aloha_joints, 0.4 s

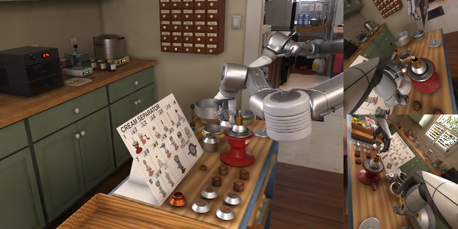R joints 45 68 -45 141 59 -70 40, 522 -188 267, 0 0 -100, 76 65 0, 30, tips 15 28 134, 26 74 135, 7 74 136, -11 43 71. L joints 51 64 -54 127 69 -61 24, 559 156 218, -10 2 -99, -64 76 8, 52, tips 13 -16 134, 26 -85 135, 7 -84 136, -11 -46 60. Torso joints 807. Base. Camera 267 1254 679, 41 -84 -35, -90 -43 -2
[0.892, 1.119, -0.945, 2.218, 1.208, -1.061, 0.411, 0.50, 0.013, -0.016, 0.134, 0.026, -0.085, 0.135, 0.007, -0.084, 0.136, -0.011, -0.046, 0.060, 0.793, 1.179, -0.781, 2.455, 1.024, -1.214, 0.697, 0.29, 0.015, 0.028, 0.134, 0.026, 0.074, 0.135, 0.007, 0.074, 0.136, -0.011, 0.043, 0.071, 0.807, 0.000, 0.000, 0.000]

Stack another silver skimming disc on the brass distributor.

[1.066, 0.950, -0.963, 2.188, 1.261, -1.223, 0.573, 0.36, 0.014, -0.039, 0.130, 0.025, -0.073, 0.134, 0.007, -0.073, 0.133, -0.011, -0.046, 0.060, 0.793, 1.179, -0.781, 2.455, 1.024, -1.214, 0.698, 0.29, 0.015, 0.028, 0.134, 0.026, 0.074, 0.135, 0.007, 0.074, 0.135, -0.011, 0.044, 0.071, 0.807, 0.000, 0.000, 0.000]
